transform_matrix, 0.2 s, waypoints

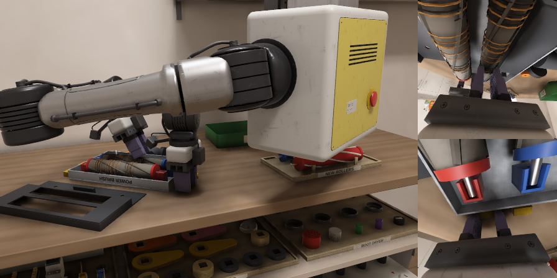R 253 172 15, 0 0 -100, 36 -93 0, 27. L 415 178 70, -40 -16 -90, 37 -93 1, 16. Base. Camera -332 734 352, 64 -72 -27, -75 -66 -3
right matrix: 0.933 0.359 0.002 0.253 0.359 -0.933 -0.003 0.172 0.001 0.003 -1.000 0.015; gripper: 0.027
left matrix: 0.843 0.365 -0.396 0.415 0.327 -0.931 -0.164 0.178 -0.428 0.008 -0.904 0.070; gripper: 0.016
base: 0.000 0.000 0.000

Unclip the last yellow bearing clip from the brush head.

right matrix: 0.933 0.359 0.000 0.252 0.359 -0.933 -0.001 0.171 0.000 0.001 -1.000 0.014; gripper: 0.039
left matrix: 0.839 0.369 -0.399 0.414 0.331 -0.929 -0.162 0.178 -0.431 0.004 -0.902 0.056
base: 0.000 0.000 -0.001
